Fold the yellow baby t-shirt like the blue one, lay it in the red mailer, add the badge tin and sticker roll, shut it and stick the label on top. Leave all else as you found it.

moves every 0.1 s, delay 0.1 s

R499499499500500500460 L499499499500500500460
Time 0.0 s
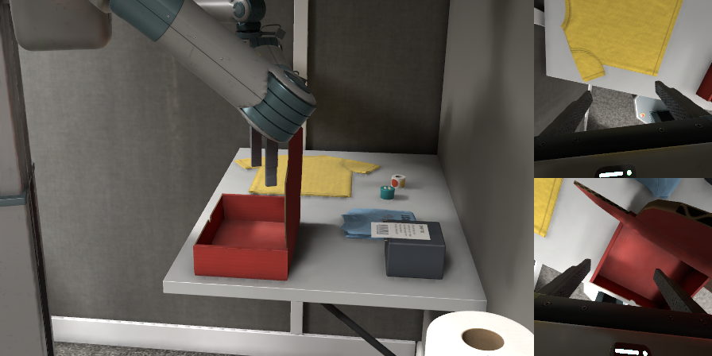C519 R497625612500600500524500403128e503565527 L488610703500600500524500403128e418544752

R497499499500498500460 L498500498500502500460
R494498500500494500460 L497501497500505500460
R490498501500491500461 L496502496500508500460
R488497502500489500500 L495503495500510500462
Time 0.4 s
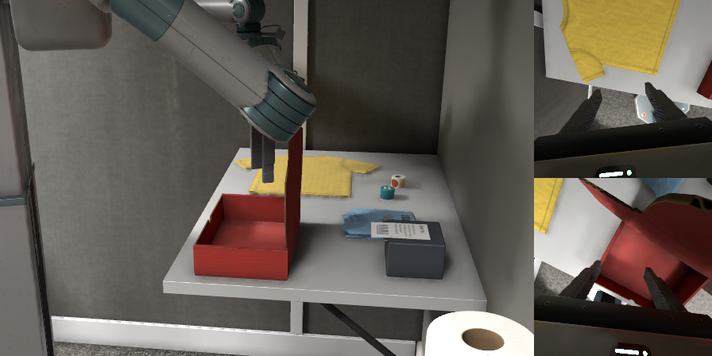C519 R496625612500600500528500404073e503565527 L487611703500600500520500402073e418545752

R487497503500488500500 L495503495500511500500
R486497503500487500500 L495503494500512500500
R485497503500486500500 L494504494500513500500
R484497503500485500500 L493505493500514500500
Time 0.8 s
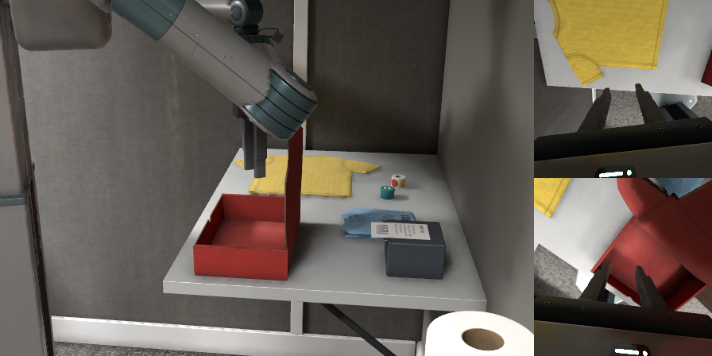C519 R492624613500600500542500409050e504564529 L486612701500600500507500400050e418545752

R484496503501484500500 L493505493500514500500
R483496503500483500500 L493505493500515499500
R483496504500483500500 L493505493500516499500
R482497504500482500500 L492505493500517500500
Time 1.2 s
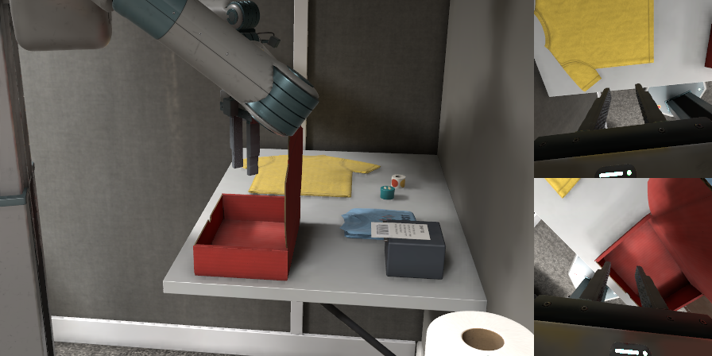C519 R486623615500600500561500421050e505563533 L483615699500600500486500401050e416545752

R481497504500481500500 L492506493500517500500
R482496504500480500500 L492506492500518500500
R482496504500479500500 L492507491500519500500
R482496504500479501500 L491507491500519500500
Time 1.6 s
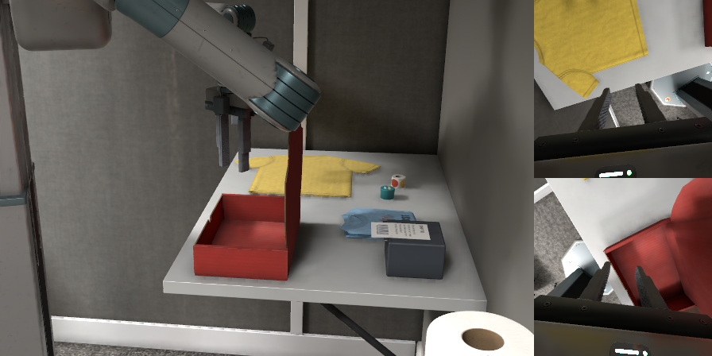C519 R480622617500600500576500435050e506563536 L481617697500600500468500405050e416545752

R481497504500479501500 L491507491500519500500
R482497504500478500500e506492513 L491507492501520500500
R482497504500478500500e506491514 L491507492501520500500
R482497504500477500500 L491507491500521500500
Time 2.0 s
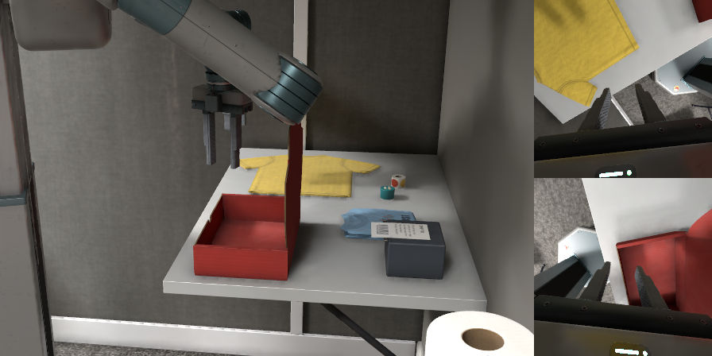C519 R474621619500600500591500458050e507561540 L478620694500600500446500416050e416546752

R482497504500477500500 L491507491500521500500
R484497504500477500500 L491507491500521500500
R484498504500477500500 L491507491500521500500
R485498503500477501500 L490508490500521500500
